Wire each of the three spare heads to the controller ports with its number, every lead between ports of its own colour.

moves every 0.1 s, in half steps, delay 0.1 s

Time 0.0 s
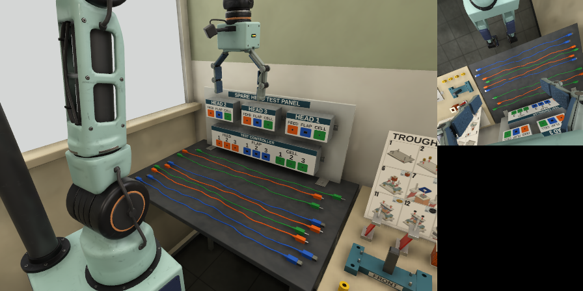C524 R514536418500600500428500569138e456477351

hold
B500502501
B500508504
B501515507
B501522510
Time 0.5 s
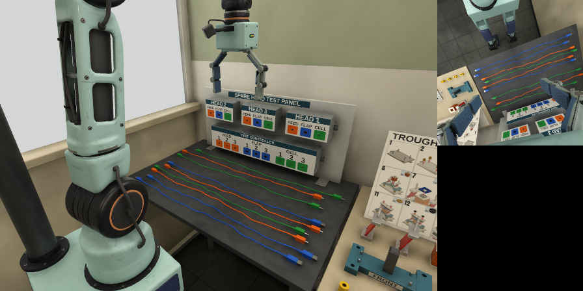C524 R512536419500600501428499569138e455477352

B501527512
B500531514
B500533515
B501532515
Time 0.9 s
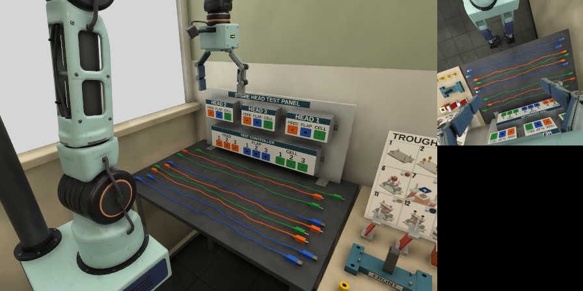C524 R499536431500600500425500566138e446477361

B501530514
B501526512
B500521510
B500514507
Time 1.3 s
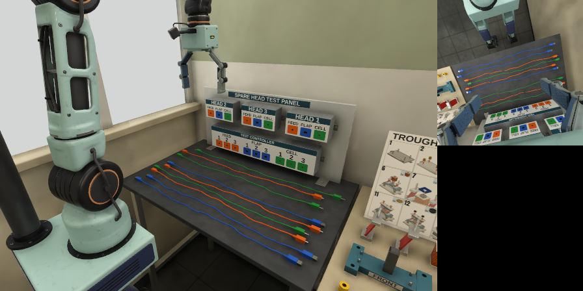C524 R486536442500600500422500563138e436477370

hold
hold
hold
hold
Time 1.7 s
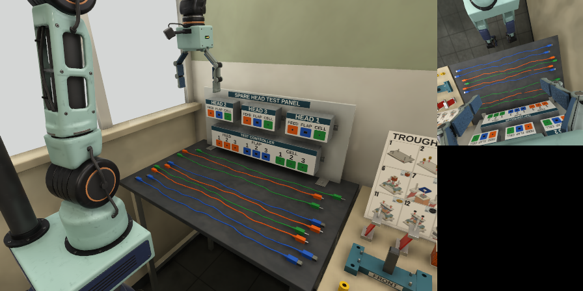C524 R484536444500600500422500562138e433477373

hold
hold
R523516499502506499496
R547534498505512496487
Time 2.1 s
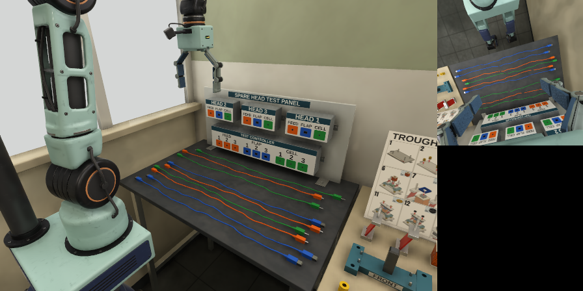C524 R484537444500600501422500563138e433477373

R570550498506520493500
R581558497508526493486
R587562497509528490500
R589562496509528490488
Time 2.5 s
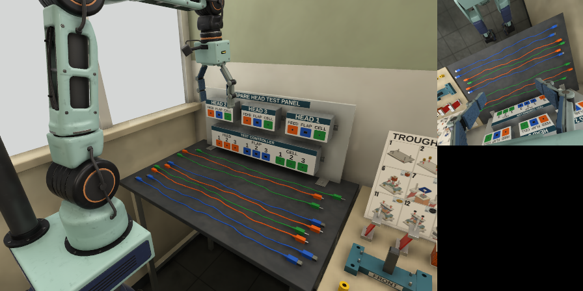C524 R500548443505600505433500575116e436478375

R589562496508528488500
R590562498508530488488
R587562497507530486500
R588562499507528486487
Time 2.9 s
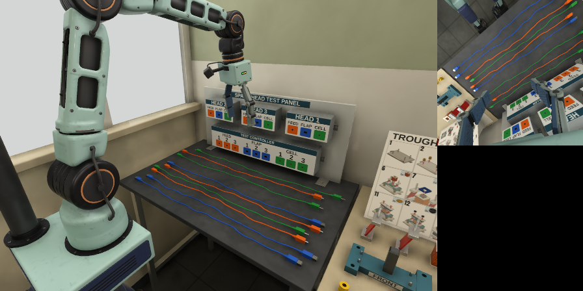C524 R520562442514599508452500588099e442479381

R590564498507528486500
R590564498505530485487
R587562497505530485500
R589562496505530485488
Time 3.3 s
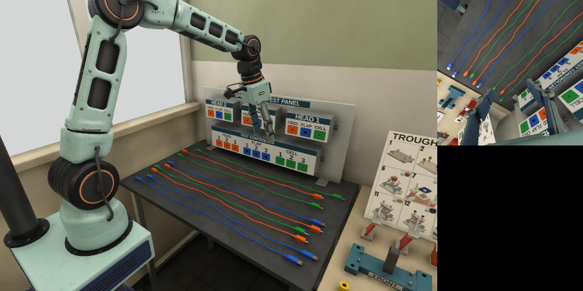C524 R539576442525596507472500596081e449484389

R591562496503528486500
R590564498503528486488
R590562498502530484500
R589560496500530485488
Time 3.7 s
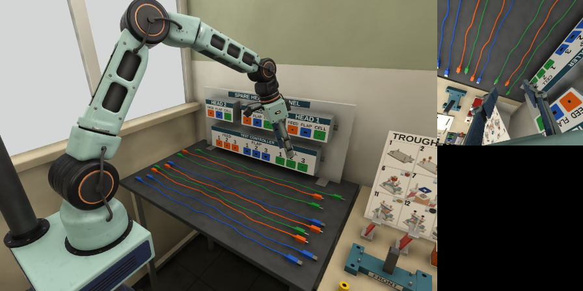C524 R559590441536593502494500600063e460492400

R588562499500530485500
R590564498498530486488
R590562498498528486500
R591564496498528486488
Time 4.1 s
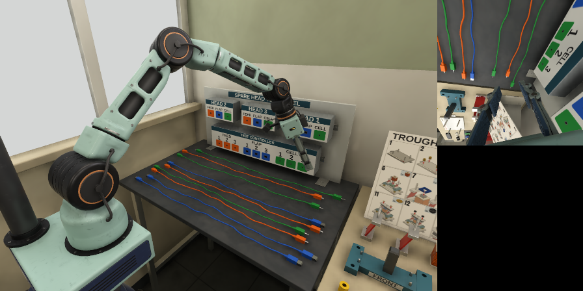C524 R578603440544589492516501599045e470506412

R589566496498530484500
R584566499496528484491
R566564499497524488500
R547558498498520490500
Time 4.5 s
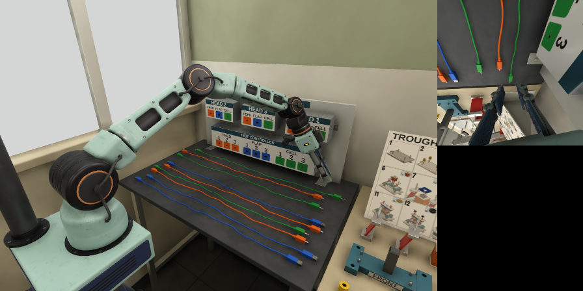C524 R597618439550584480537501593031e482529421

R528544500499514492500
R515532500
R507516501499502498500
R503506501
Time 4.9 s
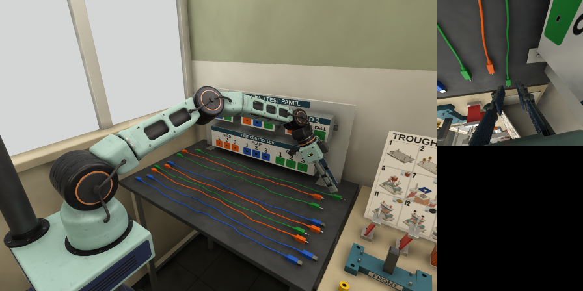C524 R602627438551582474545500589031e489545423

hold
hold
R511508489500496500500
R521516478500494500500
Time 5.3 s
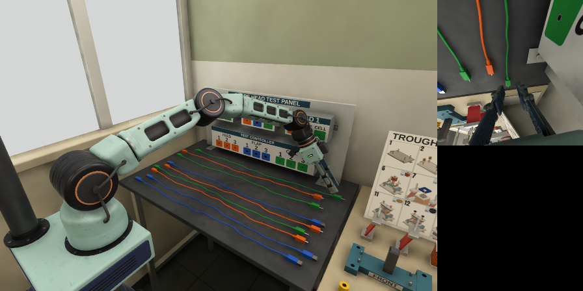C524 R603627439551582474545500589031e489546423

R527526472502492499500
R525532477502492499500
R514534488500494500500
R507534495499496498500
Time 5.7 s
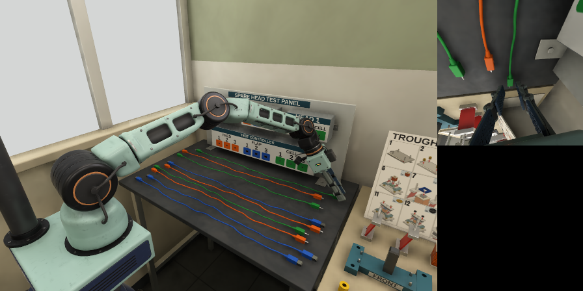C524 R608633433552582477540500592031e493548420

R502526499
R502532499501498502497
R502532499501498504497
R502532499501500502508
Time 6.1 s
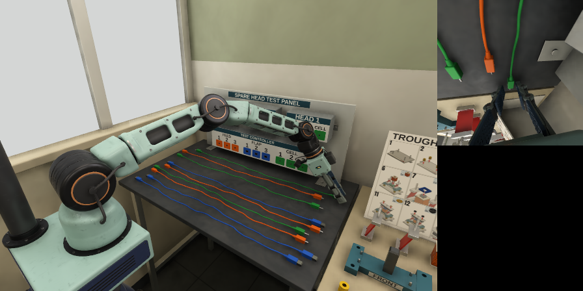C524 R608634433554581478538500592031e493550420

hold
R502532499501500502490
R502532499501500504490
hold
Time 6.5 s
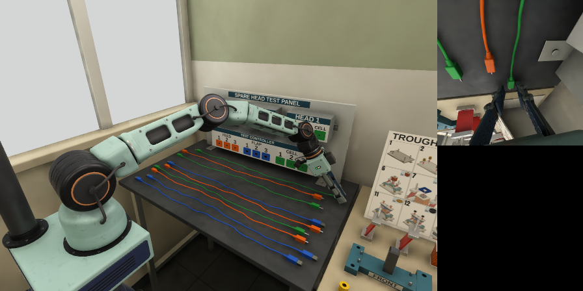C524 R608634433554581477538500592028e493550420

R502532499503500503505
R500532500
hold
R499528498
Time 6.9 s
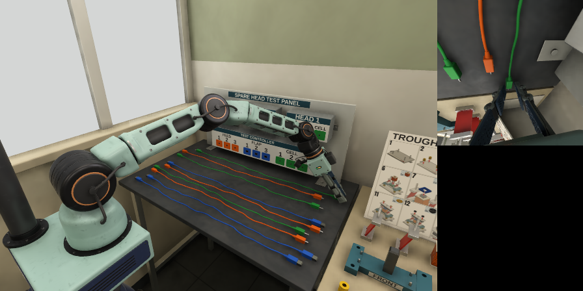C524 R609634433554581478538499593028e493550420

R497512499
R494494500
R487490505501504502500
R483490511500508500500
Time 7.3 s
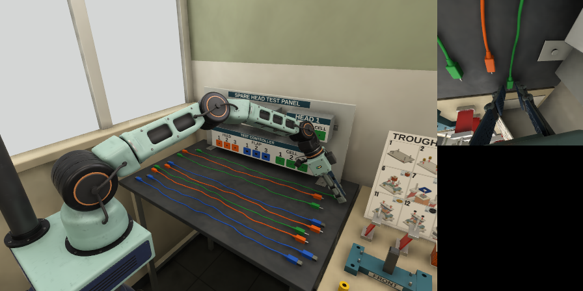C524 R608634433553582478538500592029e493548420

R482498514500510500500
R483502511500508500500
R490502506500504500500
hold
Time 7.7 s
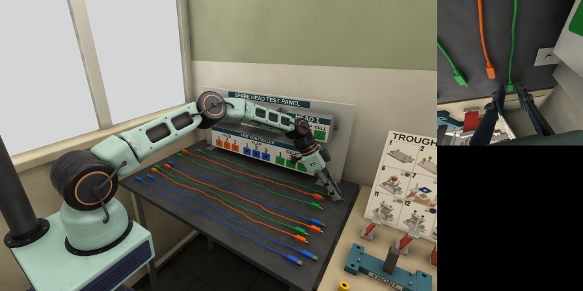C524 R604633436552582475544500590029e490548422

hold
hold
hold
R498506501500504500500
R498512501501506502472
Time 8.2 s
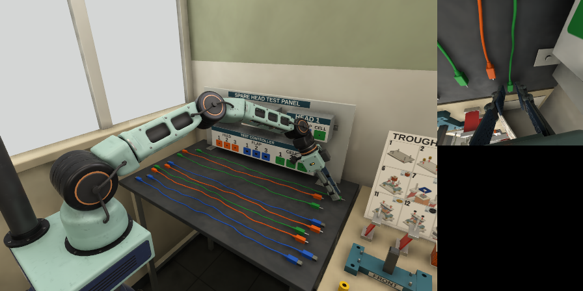C524 R604633436552582475544500590029e490548422

hold
R502506499500502500500
hold
hold
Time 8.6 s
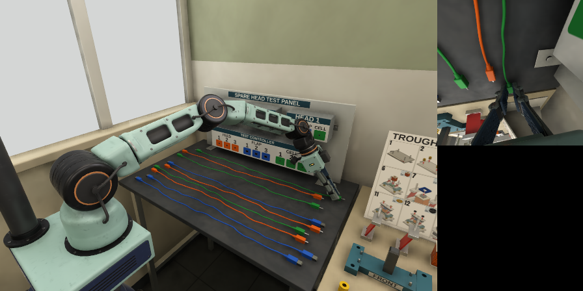C524 R604634436551582473547500588014e491551422

hold
hold
hold
R498486501500494500500
R498466501500486500500
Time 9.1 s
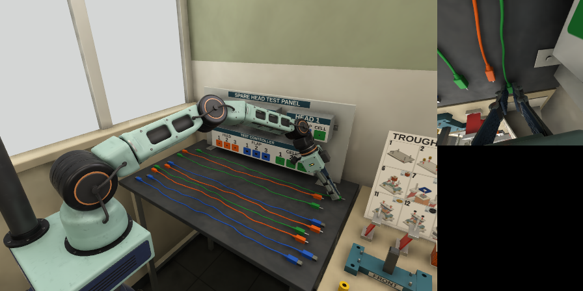C524 R604634436551582473547500588013e491551422

R496444501500476500500
R492440501501468502500
R486440502501464502500
R475446502498466501500
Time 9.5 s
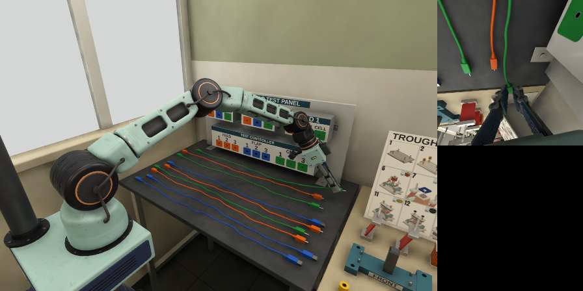C524 R603624436555582483531499595013e487536421

R458458504498466501500
R447474507501466502500
R440486507501464502500
R438494508501464502500
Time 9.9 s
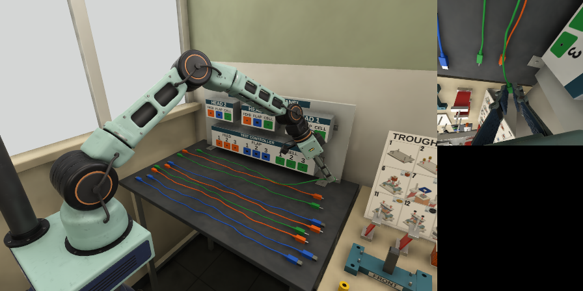C524 R595615437557582497505500600013e480517414

R437498515500466500500
R438496518500466500500
R441496524501466502500
R441496526501464502500
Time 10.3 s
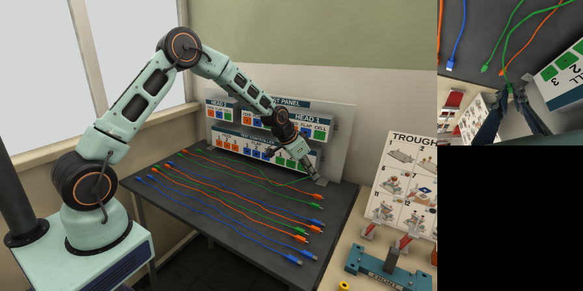C524 R581614439556582512478500598013e476505405

R446500531501464502500
R448500536501464502500
R453504543501466502500
R459508547501466502500
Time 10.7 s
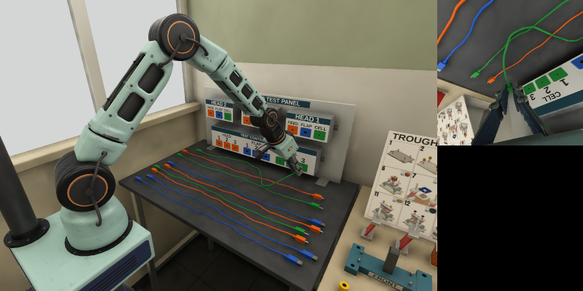C524 R569614446550582527453500588013e476499394

R472516552500464500500
R489520554500466500500
R501522549503470501500
R507520538503476501500
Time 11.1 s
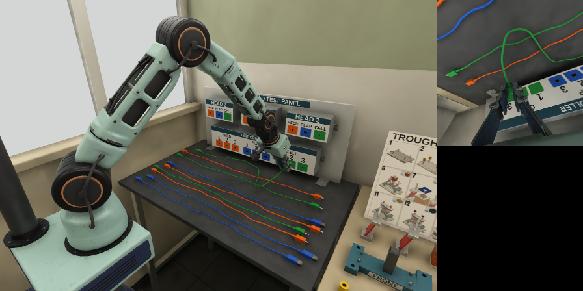C524 R563617457542582539432500573013e483501388

R509514527502484499500
R508512520500490500500
R504506511
hold
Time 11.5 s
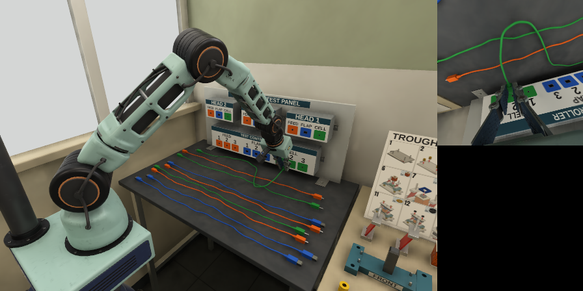C524 R564620464536582544422500563013e491508384

R500500500502500499500
hold
hold
hold
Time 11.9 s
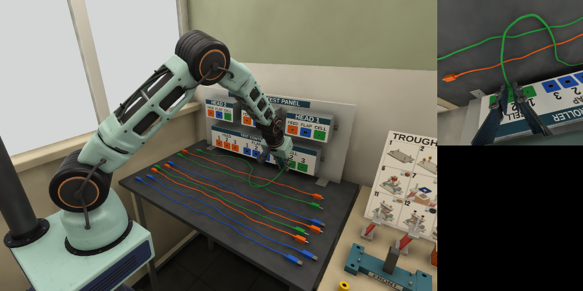C524 R565621465535582545422499563013e492509384

hold
hold
hold
R506502500
R513504499499502498500
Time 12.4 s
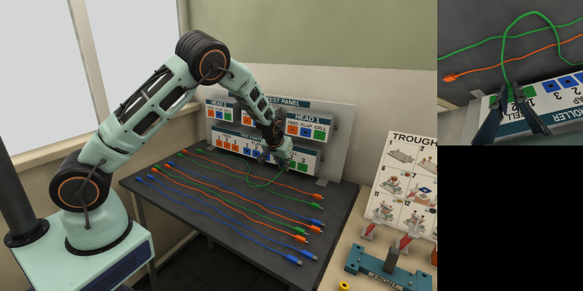C524 R565621465535582545422499563013e492509384

R512504504
R510502509
R509500511
R510500513
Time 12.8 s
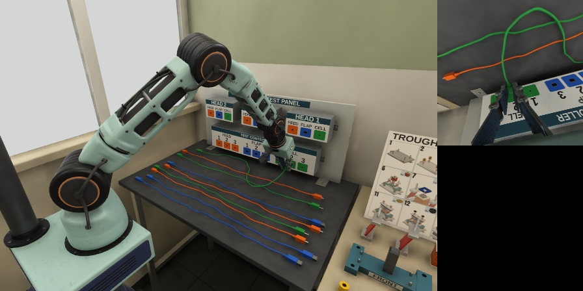C524 R567621465536582544423500563013e492510385

R510500515
R510500515
R507500508
hold
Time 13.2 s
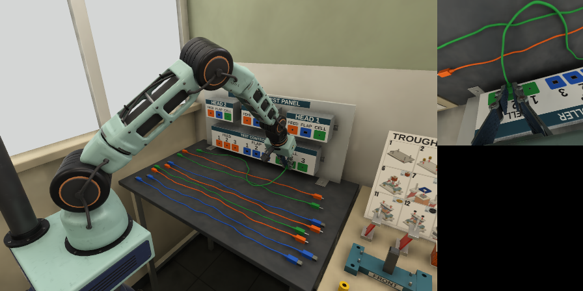C524 R569622468536582544422500563013e493512387

hold
hold
R510500509
R515500516
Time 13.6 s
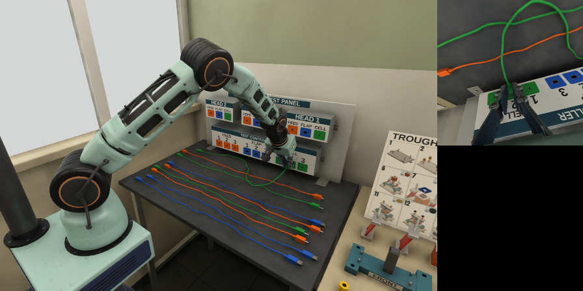C524 R569622469536582544422500563013e494512388

R518500519
R520502522
R522502521
R518502519
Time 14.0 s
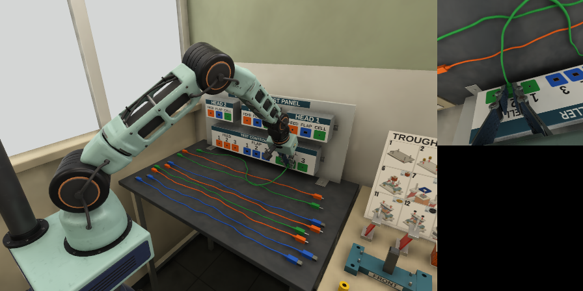C524 R571621471535583544422500563013e495515389

hold
hold
R507500508
R499500498
R499500496
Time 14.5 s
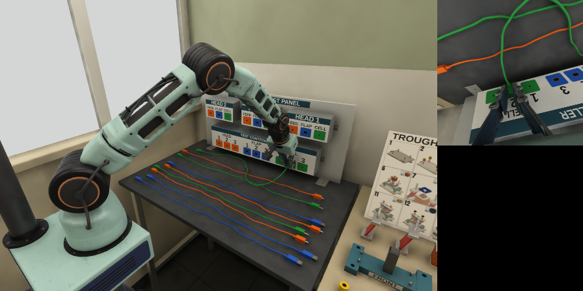C524 R571622471535583544422500563013e494514389

hold
hold
R499498498500500500512
hold
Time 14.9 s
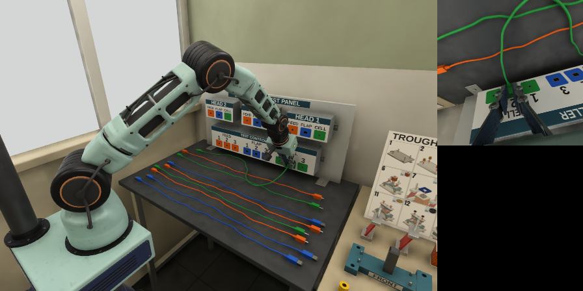C524 R571622471536582544422500563013e494514389

hold
hold
R491492493500496500500
R473474481500490500500
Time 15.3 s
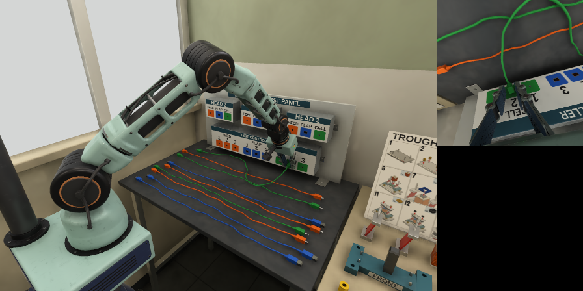C524 R571621470536582545422500563025e494514389

R452458476500482500500
R428450486500474500500
R414460507500468500500
R407480531500466500500
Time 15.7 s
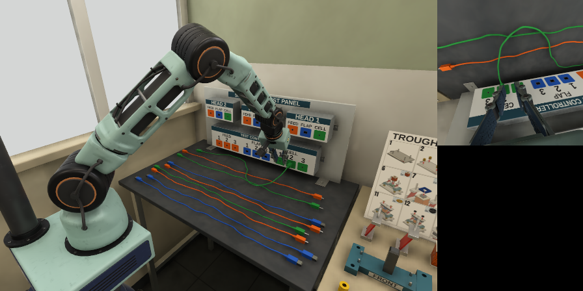C524 R558612467529582550413501550025e491506378

R406496551499466503500
R409504563499464503500
R412506566501464502500
R414508565501466502500
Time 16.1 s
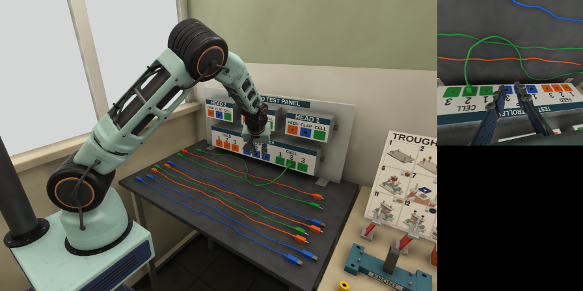C524 R538611478515582555403500526025e490505376

R414506565500466500500
R412506566500466500500
R414506565502466499500
R413506563501464502500
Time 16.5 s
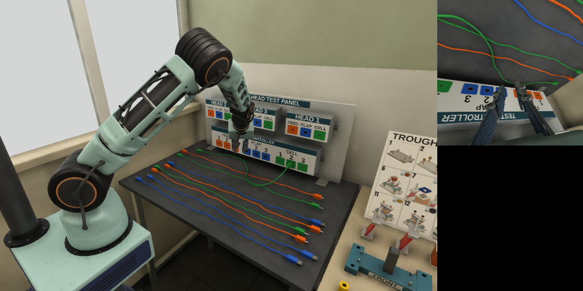C524 R519613493500582557400500500025e493509382

R416506564501466502500
R414506565500466500500
R412506566502466499500
R415506562502468499500
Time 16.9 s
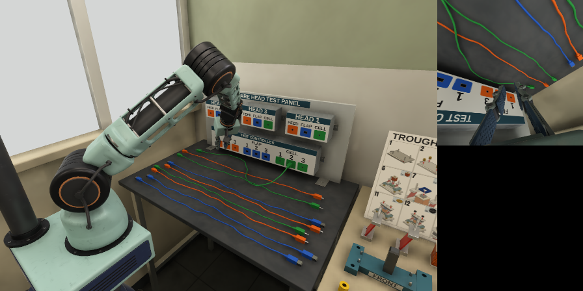C524 R500614507485582555404500474025e495516391

R415506562500468500500
R413506563500466500500
R416506564501466502500
R416506564501466502500
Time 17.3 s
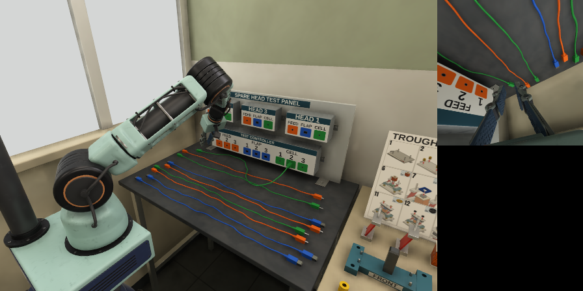C524 R481616521472582549413500450025e493524404

R414508565502466499500e475558573
R413510563502468499500e467560574
R424516557500470500500
R441528546500474500500
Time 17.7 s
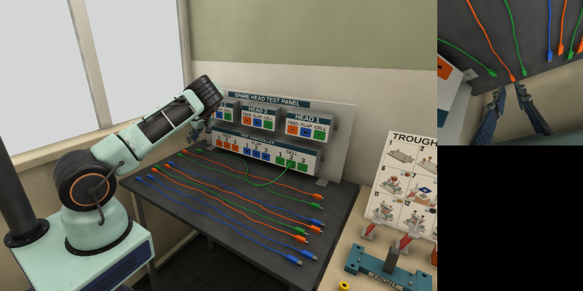C524 R462618535460582540429499429025e488537420

R461534531503482501500
R477532518503490501500
R489520509502496499500
hold
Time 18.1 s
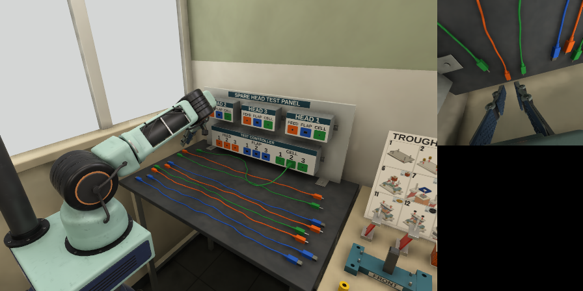C524 R454625541454582535439499421025e480548431

R500500500
R502500499500500500500
hold
hold
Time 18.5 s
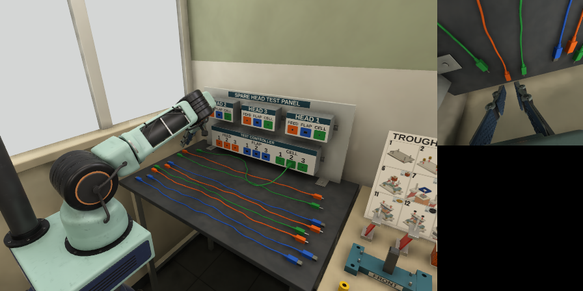C524 R454625541455582535439500421025e480549431

R500516500500502500500
R502534499500504500500
R504540499
R504536499500502500500
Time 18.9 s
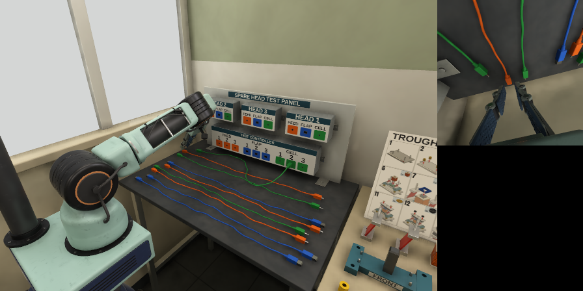C524 R454630541455582536438500422025e480550432

R504526499
R502518499
R501510497
hold
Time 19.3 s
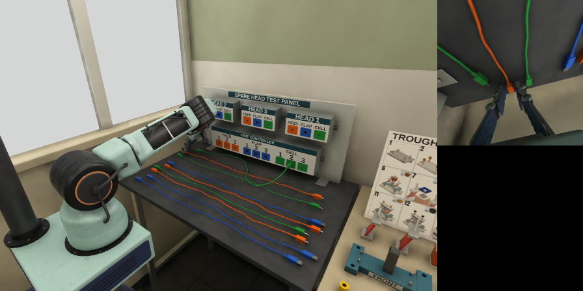C524 R455635541455582536437500422025e481553432

hold
hold
R499502503
R499504503
R500504500
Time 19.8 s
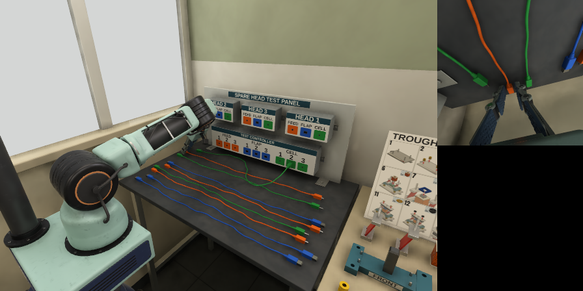C524 R455635541456582536437500422025e481554432

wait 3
R500502500500500500490
R500502500500500500490
R500504500500500500490
R500502500500502500482
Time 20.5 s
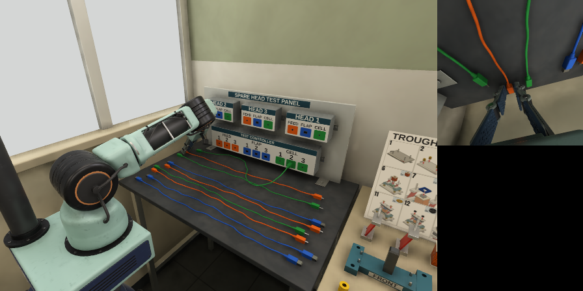C524 R455636541455582536437500422018e481554432

hold
R500502500500500500500
hold
hold
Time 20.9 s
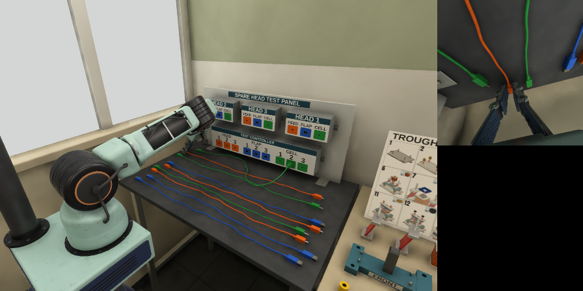C524 R455636541456582536437500423013e481553431

hold
hold
R500482500500506500500
R502462499500514500500
R504442499500524500500
